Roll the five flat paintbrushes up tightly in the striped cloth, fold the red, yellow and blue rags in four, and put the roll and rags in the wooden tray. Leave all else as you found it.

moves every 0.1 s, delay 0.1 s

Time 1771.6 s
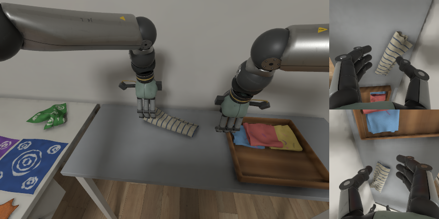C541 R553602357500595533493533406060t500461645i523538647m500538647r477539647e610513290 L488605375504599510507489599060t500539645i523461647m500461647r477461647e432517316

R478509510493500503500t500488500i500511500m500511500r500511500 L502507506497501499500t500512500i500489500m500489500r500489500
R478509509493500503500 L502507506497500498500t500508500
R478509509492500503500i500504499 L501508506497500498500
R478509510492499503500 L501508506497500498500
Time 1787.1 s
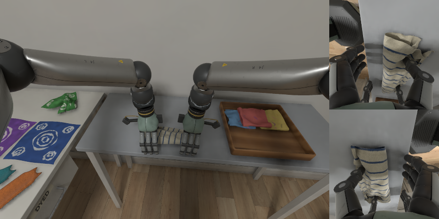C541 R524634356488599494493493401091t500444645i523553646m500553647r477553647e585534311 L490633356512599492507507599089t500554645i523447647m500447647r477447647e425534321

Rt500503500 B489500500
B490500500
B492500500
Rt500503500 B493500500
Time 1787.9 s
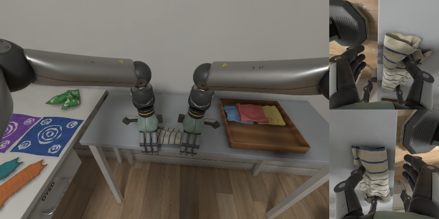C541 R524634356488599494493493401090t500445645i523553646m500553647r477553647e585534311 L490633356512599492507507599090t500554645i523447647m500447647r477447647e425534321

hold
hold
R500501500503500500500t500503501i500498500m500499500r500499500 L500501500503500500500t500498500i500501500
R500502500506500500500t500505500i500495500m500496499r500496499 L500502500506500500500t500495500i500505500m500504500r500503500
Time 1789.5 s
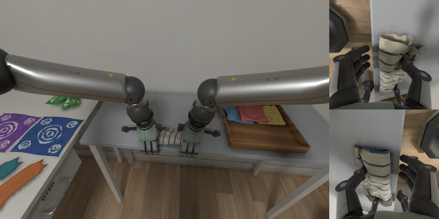C541 R525637356490597523493522403074t500452645i523544646m500544646r477544646e592535309 L490637358514596523507476597069t500545645i523459647m500458647r477458647e417536319

R500502498507500500500 L500502498507500500500
R501502498507500499500 L500502498507500499500
R500502498506500499500 L499502498507500499500i500499500
R499502498506500500500 L499502498506500499500
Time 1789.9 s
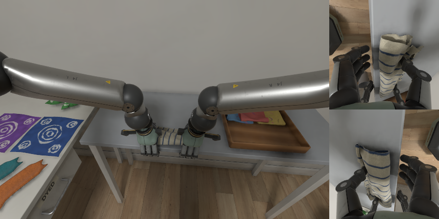C541 R525639356490594533493533406074t500453645i523545646m500544646r477545646e594535309 L490638357514593533507466594069t500544645i523458647m500458647r477458647e416537318

R500501499504500500500 L501501498504500500500
L501500499
R500499499
hold
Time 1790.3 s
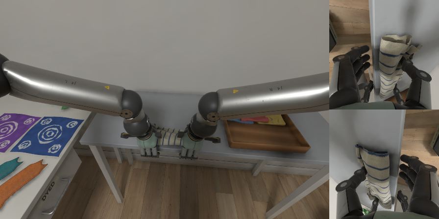C541 R525639356491592538493538408074t500453645i523545646m500545646r477545646e594536309 L490638357515591539507460591069t500544645i523458647m500458647r477458647e416537319

Rt500502500i500498500m500498500r500498500 Lt500498500i500502500m500501500r500501500
R500500497t500505500i500495500m500495500r500495500 L500499498500501499500t500495500i500505500m500505500r500505500
R500500496501500500500t500505500m500495500r500495500 L500499496501501499500
R500499495t500505500i500495500m500495500r500495500 L500499496t500495500i500505500m500505500r500505500
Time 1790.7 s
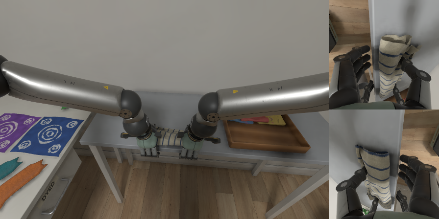C541 R524639355491592538493538408070t500455645i523543646m500542646r477542646e594536309 L490638357516591539507460591064t500542645i523461647m500460647r477460647e415537318

R500499495501499500500t500505500i500495500m500495500r500496500 L500499496501500500500t500495500i500505500m500505500r500505500
R499499496t500505500i500496500 L500499496502500500500t500495500
R499499496t500503500i500498500m500499500 L500499496t500495500i500503500e501498500
R499499496t500501500m500499500 L500499497m500502499r500502499e502497500
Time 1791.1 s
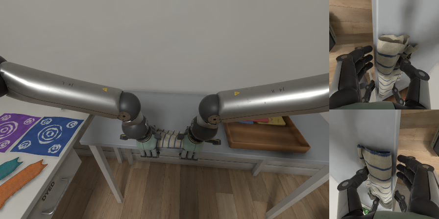C541 R524639354490591539494539408061t500459645i523538646m500537646r477538646e595536308 L490638356516590541507458590055t500538645i523465647m500465647r477465647e414537318

R500499497t500501500 L500499497t500499500
R500499498501500500500t500505500i500498500m500497500r500498500 L500499497501500500500t500498500i500501500
R500499498t500501500i500499500m500499500r500499500
R500500498t500504500i500498500m500498500r500498500 L500500498
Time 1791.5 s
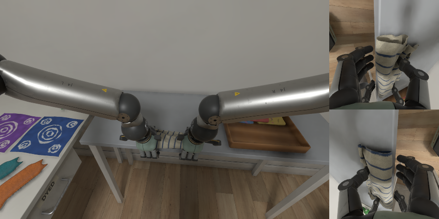C541 R524639353490591540494540408058t500461645i523537646m500536647r477537646e595536308 L490638355516589542507457590051t500536645i523467647m500467646r477467646e415536318

Rt500501500i500499500m500501500r500500501 Lt500498500
Ri500500501r500501500
Ri500501500r500501500 Lt500498499
Lt500498499
hold
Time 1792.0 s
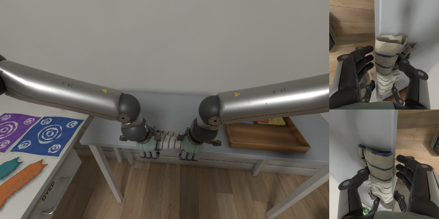C541 R524639353490591540494540408058t500461645i523537647m500536646r477537647e595536308 L490638355516589542507457590050t500535645i523467647m500467646r477467646e415536318

hold
L500500500
hold
Lt500499500
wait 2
R500499498500501500500t500504500i500497500m500497500r500496500 L500499498500499500500t500497501i500504500m500503501r500503501
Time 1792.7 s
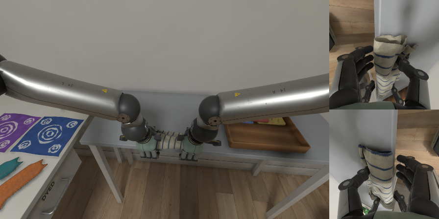C541 R524639353490591540494540408058t500461645i523537647m500536646r477537647e595536308 L490638355516589542507457590049t500534644i523467647m500467646r477467646e415536318

R500499497501501500500t500507500i500493500m500493500r500493500 L500499497501499500500t500496501i500505500m500504501r500504501
R499499496t500510500i500490500m500490500r500490500e496497501 L501499497i500505500m500505500r500505500
R500499496501500499500t500505500i500495500m500495500r500495500 L500499497501500500500t500495500i500506500m500505500r500506500
R500499496501500499500t500505500i500495500m500495500r500495500 L500499497501500500500t500494500m500505500
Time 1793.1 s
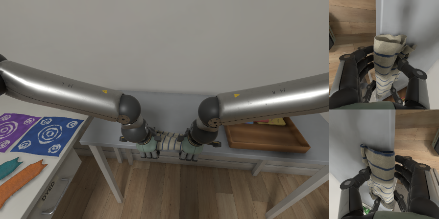C541 R524639352491591542493541409046t500466645i523530647m500529647r477530647e594535308 L491638354515589543506456589043t500532645i523472647m500471647r477471647e415536318

R500499496501500500500t500505500 L500499497501500500500t500497500i500501500m500501500r500501500
R500499497501500500500t500504500i500498500m500499500 L500499497501500500500t500493498i500503499m500503499r500503499
R501499497501500500500t500501500i500499500m500499500 Lt500497500i500501500m500501500r500501500
R500499497501500500500t500501500 Lt500497499i500502500m500502500r500502500
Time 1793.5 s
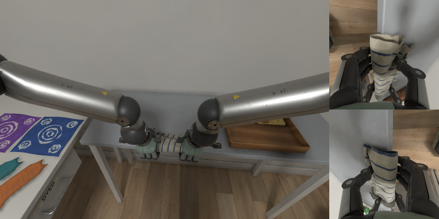C541 R524638351491590543493543410040t500469645i523527647m500526647r477526647e594534308 L490638353516588544506454589035t500528645i523475646m500475646r477475646e415536318

R500499498t500504499i500498500m500498500r500498500 L500499498t500494499i500503500m500503500r500503500
Rt500502500i500499500m500499500r500499500 Lt500493498i500504499m500504499r500504499
Rt500502500i500499500r500499500 Lt500494499
Rt500502500m500501500r500501500 Lt500497500m500502500
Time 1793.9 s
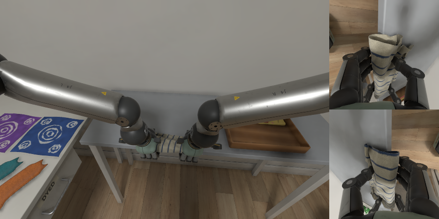C541 R524638350491590544493543410037t500471645i523526647m500525646r477525647e594534308 L490637353515588545506454589028t500524644i523479646m500478646r477478646e415536318

Lt500499500r500501500
Rt500502500
Rt500502500
Rt500502500 Lt500500501m500499500
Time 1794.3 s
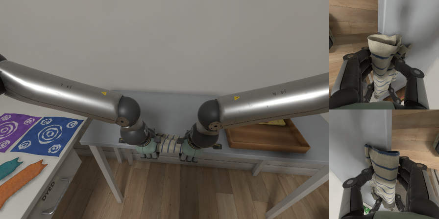C541 R524638350491590544493543410037t500472645i523526647m500526647r477526647e594534308 L490637353515588545506454589027t500524644i523479646m500479646r477478646e415536318

R500500498501500500500t500503500i500498500m500498500r500498500 L500500499501500500500t500499500
R500501497504500500500t500505500i500495500m500495500r500495500 L500501497504500500500t500496499i500502500m500502499r500503499
R500501496507499499500t500506500i500495500r500495500 L500501495508500499500t500495499
R500501496508499499500i500495500m500495500r500495500 L499501495509500499500
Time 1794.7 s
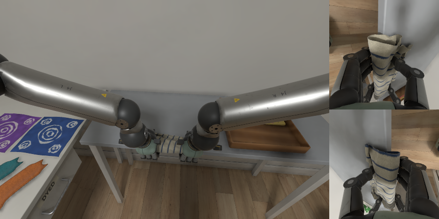C541 R524638350491588547493547412032t500473645i523523647m500523647r477523647e594535308 L490638353516586548506450587026t500523644i523480646m500480646r477479646e415536318

R500501495508500499500t500502499i500499500m500499500r500499500 L499500495508500499500i500501500r500502500
R500501496507500500500t500506498i500497499m500498499r500497499 L500500496506500500500t500496499i500501500m500501500r500503500
R500500496506500500500t500507498i500496499m500497499r500497499 L500500498503500500500i500502500m500502500
R500500497504500500500t500507498r500496499 L500500498501500500500
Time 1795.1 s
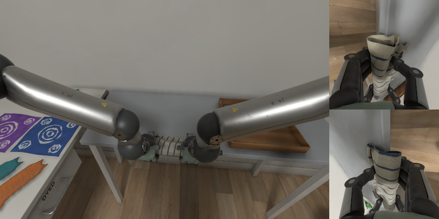C541 R524639349492582557494556418025t500477644i523520646m500520646r477520646e593536309 L490638351516581557506442581022t500521644i523482646m500481645r477481646e416538319

R500500498502500499500 L500500498501500500500t500497499r500502500
R500500498501500499500 L500500498501500500500i500501500
R500500498502500500500 L500500499501500500500m500501500
Ri500498500m500499500 L500500499501500500500t500497500
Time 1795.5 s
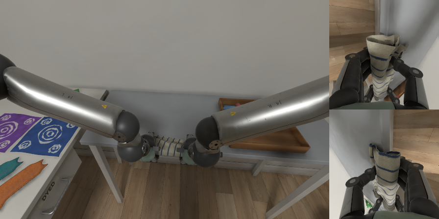C541 R524639348492580560495559420020t500481644i523518646m500518646r477517646e591536310 L490638351516580558506440580020t500520643i523483646m500483645r477482646e416538319

Rt500504500r500499500
R500500499m500499500
Rt500503500 Lt500496499i500501500m500501500r500502500
Rm500499500r500499500
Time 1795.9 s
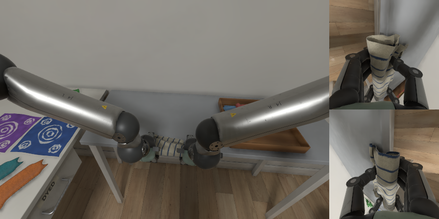C541 R524639348492579561494560420019t500481644i523517646m500517646r477517646e591536310 L490638351516579559506440580019t500520644i523484646m500483645r477482646e416539319

R500500498503500499500t500503499r500498500 L500500498504500499500
R499500498507500499500m500499500 L500500497508500499500i500501500m500501500r500503499
R499500497509500499500t500503499i500498500m500499500 L499500497509500499500t500496499
R500500497510500499500t500503499 L500499497509500499500
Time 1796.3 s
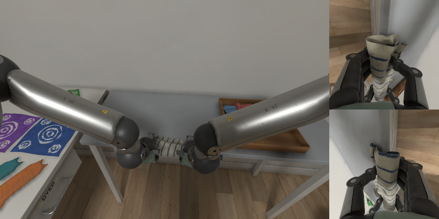C541 R524639348493575566495565424017t500482644i523517646m500516646r477516646e589537311 L490638351517574564506434575017t500519644i523485646m500484645r477483646e417540320

R500499498508500500500 L500498497508500499500m500501500r500502500e509503504
R499499499505500500500t500502500m500499500r500499500 L500498497506500500500i500501500
R500499499t500502500 L501498498504499500500m500501500r500502500
R500499499502500499500i500497499m500499500 L500500498t500498500i500501500
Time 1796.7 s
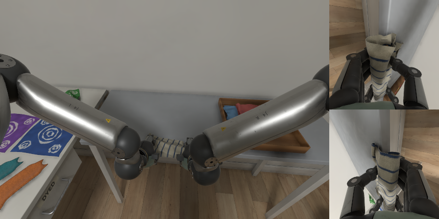C541 R524639347493569572495572431014t500484643i523517647m500516646r477515646e585539313 L490637350518567572505427568014t500517643i523485646m500485645r477484646e420541321

R500499499502500500500t500502500m500499500r500499500 L500500499502500500500t500498500i500501500m500501500r500502500
R500500499502500500500i500496499 L500499498t500498500
Rm500499500r500498500 L501499498t500498499i500501500m500501500
Rm500499500 Lt500497499i500501500m500501500r500502499
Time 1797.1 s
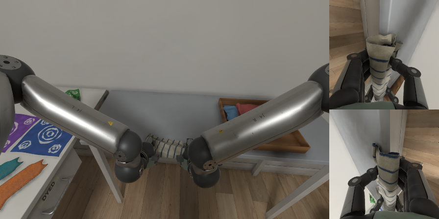C541 R524639347493567574495574433012t500485644i523517647m500515646r477514646e583540313 L490638350517566573505425566012t500516643i523486645m500486645r477485646e421542322

hold
Rt500502499m500499500 Lt500498500i500501500m500501500
Ri500495499m500499500
hold
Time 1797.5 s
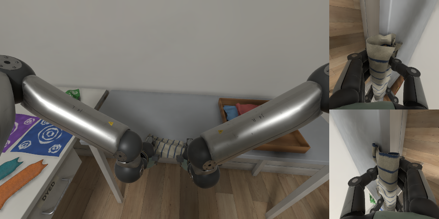C541 R524639347493567574495574433011t500485643i523517647m500514646r477513646e583540313 L490638350517566573505425566010t500514643i523487645m500486645r477486645e422543322

Rt500502500 Li500501500m500501500r500502500
Lt500498499
hold
Rm500499500r500499500 Li500501500m500501500
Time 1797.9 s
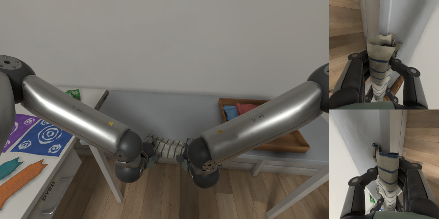C541 R524639347493567574495574433010t500486644i523517647m500513646r477513646e583540313 L490638350517566573505425566009t500514643i523488645m500487645r477487646e422543322

Lt500498500
hold
Rt500502499
hold
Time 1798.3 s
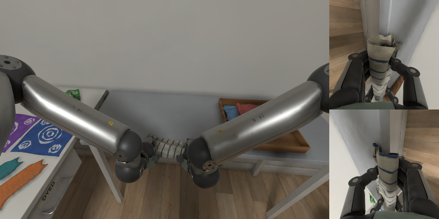C541 R524639347493567574495574433010t500486644i523517647m500513646r477513646e583540313 L490638350517566573505425566008t500514643i523488645m500488645r477487646e422543322

Lt500498499i500501500m500501500r500503500
Rr500499500
Lt500499500r500502500
hold
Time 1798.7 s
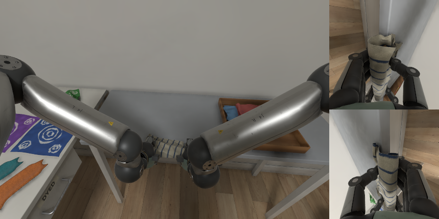C541 R524639347493567574495574433009t500486643i523517647m500513646r477512646e583540313 L490638350517566573505425566008t500513643i523489646m500488645r477487646e422543322

Lt500498500
hold
Lr500502499
R500499499 L500499498m500501500
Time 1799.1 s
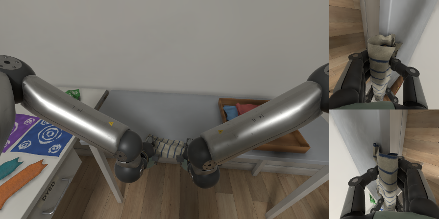C541 R524639347493567574495574433009t500486643i523517647m500513646r477512646e583540313 L490638350517566573505425566008t500513644i523489646m500488645r477487646e422543322

R500499498 L500499497
R499498496t500502500 L500499495
R499497495 L500499494
R500497495 L500498494
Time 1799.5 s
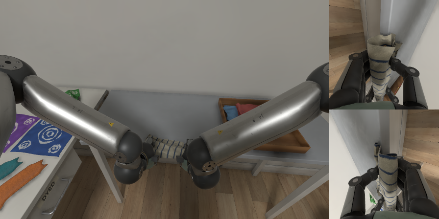C541 R524638346493567574495574433008t500487643i523513646m500513646r477512646e583540313 L490637349517566573505425566007t500513644i523489646m500488646r477487646e422543322

R500498495m500499500 Lr500502500
Ri500499500r500499500 L501499497
hold
Ri500499500
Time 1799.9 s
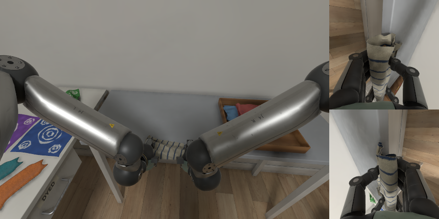C541 R524638345493567574495574433007t500488643i523512646m500512646r477512646e582540313 L490637347517566573505425566007t500513644i523489646m500488646r477488646e423543322

Rt500501500 Li500501500
Ri500499500
Rm500499500
hold
L501498499
Rt500499501
Ri500501501m500500501
L500499498
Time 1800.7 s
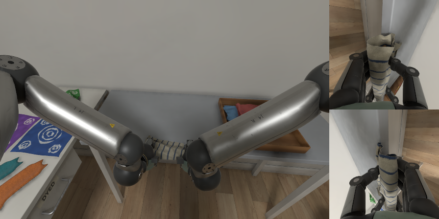C541 R524638345493567574495574433006t500488644i523511646m500511646r477512646e582540313 L490637348517566573505425566007t500513644i523490646m500488646r477488647e423543322

hold
Ri500499500
hold
Rt500506498m500497499
hold
Rm500497499
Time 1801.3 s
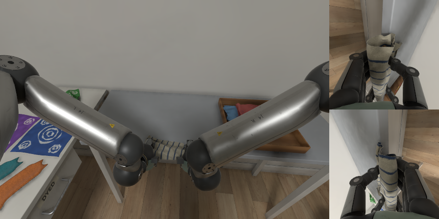C541 R524638345493567574495574433006t500487644i523511647m500511646r477512646e582540313 L490637347517566573505425566007t500513644i523490646m500488646r477488647e423543322

Rt500505498m500497499
Rt500505498m500497499
Rm500497499
hold
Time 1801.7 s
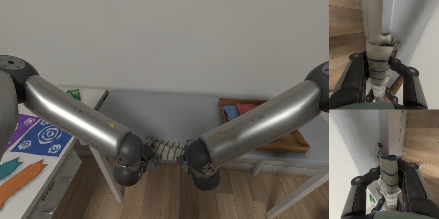C541 R524638345493567574495574433000t500492643i523511646m500510646r477512646e582540313 L490637347517566573505425566007t500513644i523490646m500488646r477488647e423543322

Rt500504498
hold
hold
Lt500496499m500503499
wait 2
Lt500496499
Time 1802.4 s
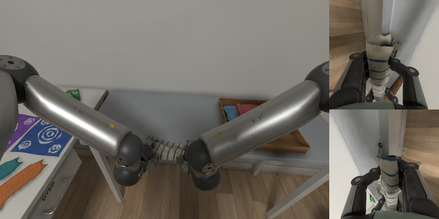C541 R524638345493567574495574433000t500492643i523511646m500510646r477512646e582540313 L490637347517566573505425566006t500512644i523490646m500488646r477487647e423543322

hold
Lt500496499
Lt500496498
Lt500496498
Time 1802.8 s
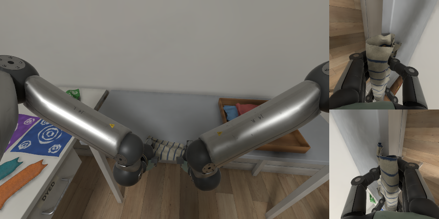C541 R524638345493567574495574433000t500492643i523511646m500510646r477512646e582540313 L490637347517566573505425566005t500511644i523490646m500488646r477487647e423543322

Lt500496498
Lt500496499m500503499
hold
hold
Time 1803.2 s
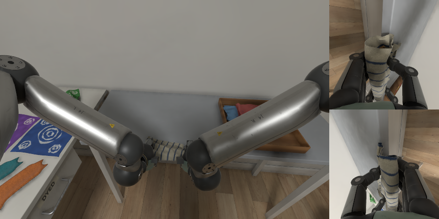C541 R524638345493567574495574433000t500492643i523511646m500510646r477512646e582540313 L490637347517566573505425566002t500509642i523490646m500489646r477488647e423543322

Lt500496499
hold
hold
Lt500496498
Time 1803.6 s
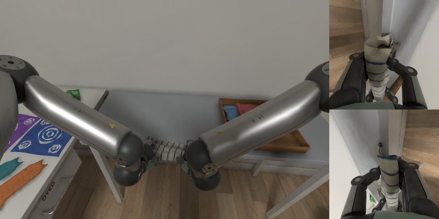C541 R524638345493567574495574433000t500492643i523511646m500510646r477512646e582540313 L490637347517566573505425566001t500508643i523490646m500489646r477487647e423543322

hold
hold
hold
Lt500496499
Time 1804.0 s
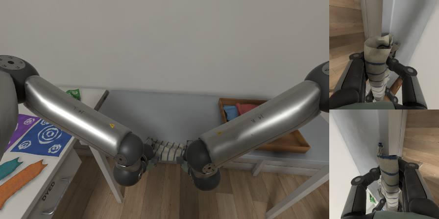C541 R524638345493567574495574433000t500492643i523511646m500510646r477512646e582540313 L490637347517566573505425566001t500507642i523490646m500489646r477487647e423543322

hold
R500498499 L501497499
R500496499 L501496499500500499500
R500493499 L501493498t500496498
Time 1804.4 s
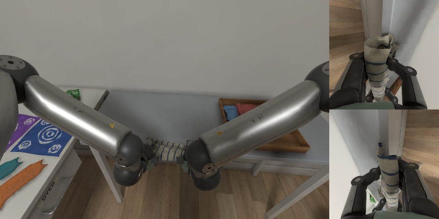C541 R524638345493567574495574433000t500492643i523511646m500510646r477512646e582540313 L490637348517566573505425566001t500507643i523490646m500488646r477487647e423543322

R499489499e501491498 L500489498
R500486499501499501500e504488496 L500486499500501500500
R500485498e508488495 L500485499t500496498
R500485499 L500485500499500499500
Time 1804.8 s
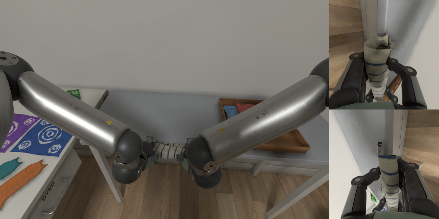C541 R524634345493566574495574433000t500492643i523511646m500510646r477512646e582536312 L490633347518566573505425566001t500507642i523490646m500488646r477487647e422540321

R500484501 L501485501499500499500
R500485502499500500500 L501485502499501500500
R500485503498499500500 L501485503498500500500
R500485504498500501500 L501485503498500500500
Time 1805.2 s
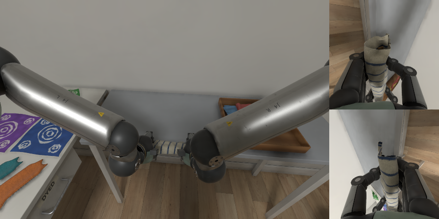C541 R524627346492567574495574433000t500492643i523511646m500510646r477512646e585531310 L490627348519567572505426567001t500507642i523490646m500488646r477487647e418535319

R501486504498500501500 L501485504498500500500
R501486505498500500500 L501485505498500500500
R501486506498500500500 L501486507498500500500e495491495
R500488508497500500500 L501488508498500500500e494491495
